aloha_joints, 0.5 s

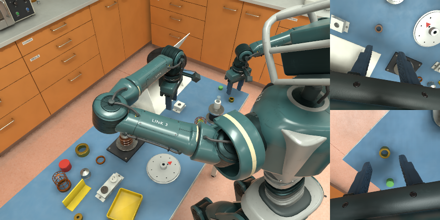R joints 104 41 -116 110 -86 71 -113, 425 -166 75, 0 -1 -100, 0 100 -1, 52. L joints 115 54 -104 120 -74 88 -76, 381 204 201, 1 -1 -100, -64 77 -1, 46. Torso joints 406. Base. Camera -211 545 868, 61 -32 -72, -47 -88 0
[2.010, 0.940, -1.813, 2.096, -1.294, 1.534, -1.321, 0.42, 1.806, 0.708, -2.019, 1.921, -1.503, 1.242, -1.978, 0.47, 0.406, 0.000, 0.000, 0.000]

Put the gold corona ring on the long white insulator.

[2.019, 0.985, -1.827, 2.094, -1.303, 1.550, -1.368, 0.42, 1.770, 0.701, -2.036, 1.912, -1.543, 1.208, -1.969, 0.47, 0.406, 0.000, 0.000, 0.000]
